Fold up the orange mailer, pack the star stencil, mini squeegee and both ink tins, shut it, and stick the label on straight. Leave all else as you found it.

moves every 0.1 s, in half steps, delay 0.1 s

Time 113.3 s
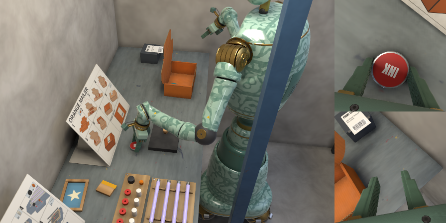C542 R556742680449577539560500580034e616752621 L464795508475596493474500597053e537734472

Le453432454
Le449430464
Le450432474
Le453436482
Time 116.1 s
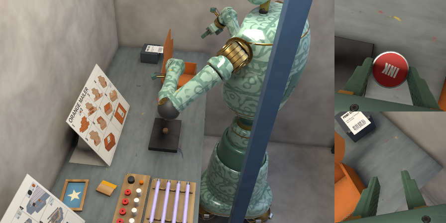C542 R556742680449577539560500580034e616752621 L497769567471596506519500598053e503717490

L570484582504532509500
L563488587503528506500
L552494594502514501500
L540498599499498495500
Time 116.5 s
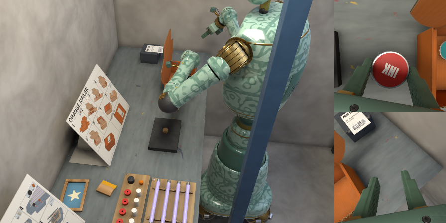C542 R556741680449577539560500580034e616752621 L513766588468594514540500592053e504727514

L533500602498492492500
L531502603498492492500
L527502594500492493500
L523502585500492496500
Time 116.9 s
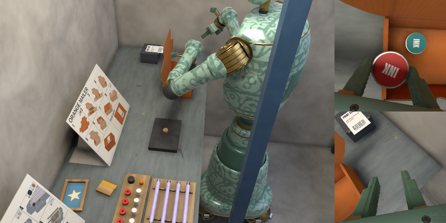C542 R556742680449577539560500580034e616752621 L520767608473596510535500594053e507728534

L520502569500494496500
L515500555500496496500
L507498532
L502500508501498498500
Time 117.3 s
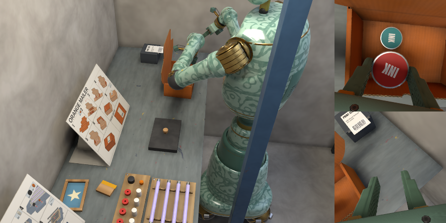C542 R556742680449577539560500580034e616752621 L524767622475597508531500595053e514726551

hold
hold
hold
L500500500
Le513514501
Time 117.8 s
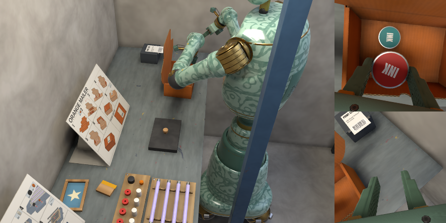C542 R556742680449577539560500580034e616752621 L524767622476597508530500595053e514726551

Le538536499
Le554548499
L500498500e564548500
Le570544503
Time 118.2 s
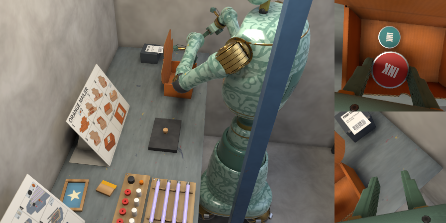C542 R556742680449577539560500580034e616752621 L524767622476597508530500595053e520733550

L500500500e566536506
Le544520504
hold
hold
